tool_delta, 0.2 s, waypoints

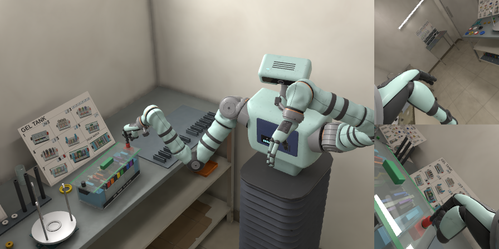R -324 1188 1736, -21 98 6, -93 -22 28, 0, tips 17 37 67, 15 41 105, 5 37 63. L 242 852 1142, 0 100 0, 62 0 78, 81, tips 13 10 103, 18 -89 104, 3 -90 105. Base. Camera 2203, -2 54 84, 100 4 0

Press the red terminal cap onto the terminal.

R500499510502499500500t501500500i500499500m500500500 L502499500500500500500 B500500500
